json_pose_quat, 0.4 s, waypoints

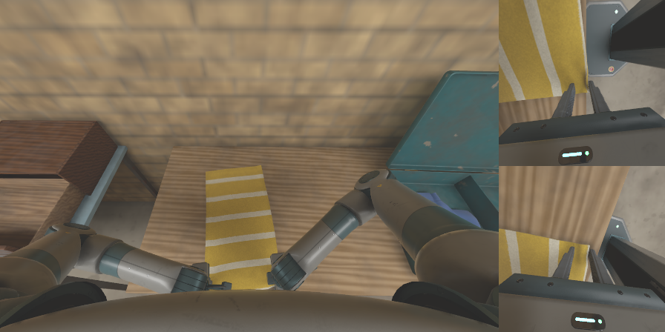R 194 -100 15, 1 0 -100, -99 -12 -1, 37. L 165 147 15, 1 0 -100, -99 -12 0, 34. Base. Head 0 54. Camera 127 1 830, 59 0 -81, 0 -100 0
{"right": {"position": [0.194, -0.100, 0.015], "rotation": [0.002, -0.747, 0.665, -0.002], "gripper": 0.037}, "left": {"position": [0.165, 0.147, 0.015], "rotation": [0.002, -0.748, 0.664, -0.002], "gripper": 0.034}, "base": [0.000, 0.000, 0.000], "head": [0.000, 0.941]}

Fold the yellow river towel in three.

{"right": {"position": [0.200, -0.099, 0.013], "rotation": [0.001, -0.747, 0.664, -0.002], "gripper": 0.023}, "left": {"position": [0.171, 0.149, 0.014], "rotation": [0.000, -0.748, 0.664, -0.001], "gripper": 0.023}}
